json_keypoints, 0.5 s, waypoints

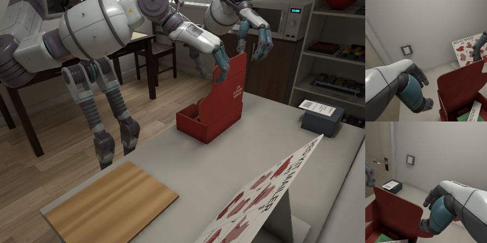R 828 -74 275, 6 31 -95, 99 7 9, 41, tips 21 27 153, 30 88 155, 6 88 155. L 813 184 264, 11 -35 -93, -99 3 -13, 42, tips 21 -27 153, 30 -89 154, 6 -90 155. Base. Camera 1247 -659 565, -57 61 -54, 74 67 -2
{"right": {"points": [821.4, -112.2, 388.5, 798.3, -76.7, 272.2, 858.4, -72.2, 277.4], "thumb": [21.3, 27.0, 153.2], "index": [30.1, 87.7, 154.7], "middle": [5.8, 88.3, 154.7]}, "left": {"points": [799.8, 225.3, 375.6, 781.9, 184.7, 259.9, 843.4, 182.7, 267.7], "thumb": [21.3, -27.0, 153.2], "index": [29.9, -88.6, 154.5], "middle": [5.6, -90.2, 154.6]}, "base": [0.0, 0.0, 0.000]}

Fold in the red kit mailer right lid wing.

{"right": {"points": [832.9, -193.8, 309.8, 782.2, -147.5, 203.3, 861.7, -133.2, 202.4], "thumb": [21.3, 17.5, 153.2], "index": [30.1, 98.7, 154.7], "middle": [5.8, 98.3, 154.7]}, "left": {"points": [807.5, 104.3, 396.0, 798.0, 78.5, 275.7, 855.2, 78.9, 285.0], "thumb": [21.3, -28.0, 153.2], "index": [29.9, -86.5, 154.5], "middle": [5.6, -87.2, 154.4]}, "base": [-0.1, 0.1, 0.000]}
